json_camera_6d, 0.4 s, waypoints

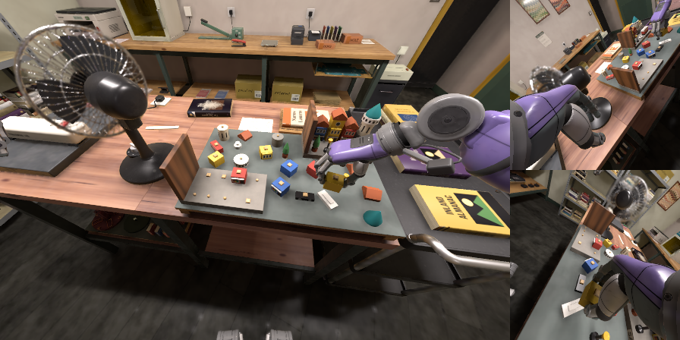R 200 26 432, 0 66 75, -93 -28 24, 35, tips 15 21 124, 23 71 125, 6 71 125, -10 41 60. L -431 -21 261, 0 66 75, -49 66 -58, 29, tips 15 -24 124, 24 -68 125, 6 -70 125, -10 -40 66. Base. Head 0 49. Camera 464, 0 -66 -75
{"right": {"position": [0.200, 0.026, 0.432], "rotation": [-0.368, 0.697, -0.616, -0.930, -0.277, 0.243], "gripper": 0.035, "thumb": [0.015, 0.021, 0.124], "index": [0.023, 0.071, 0.125], "middle": [0.006, 0.071, 0.125], "ring": [-0.010, 0.041, 0.060]}, "left": {"position": [-0.431, -0.021, 0.261], "rotation": [0.874, 0.366, -0.319, -0.486, 0.657, -0.577], "gripper": 0.029, "thumb": [0.015, -0.024, 0.124], "index": [0.024, -0.068, 0.125], "middle": [0.006, -0.070, 0.125], "ring": [-0.010, -0.040, 0.066]}, "base": [0.000, 0.000, 0.000], "head": [-0.002, 0.849]}

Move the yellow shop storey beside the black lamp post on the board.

{"right": {"position": [0.238, -0.027, 0.454], "rotation": [-0.604, 0.599, -0.525, -0.797, -0.457, 0.395], "gripper": 0.020, "thumb": [0.016, 0.038, 0.120], "index": [0.023, 0.062, 0.123], "middle": [0.006, 0.063, 0.122], "ring": [-0.010, 0.042, 0.057]}, "left": {"position": [-0.431, -0.021, 0.261], "rotation": [0.874, 0.366, -0.319, -0.486, 0.657, -0.577], "gripper": 0.029, "thumb": [0.015, -0.024, 0.124], "index": [0.024, -0.069, 0.125], "middle": [0.006, -0.070, 0.125], "ring": [-0.010, -0.040, 0.066]}, "base": [0.000, 0.000, 0.000], "head": [-0.002, 0.848]}
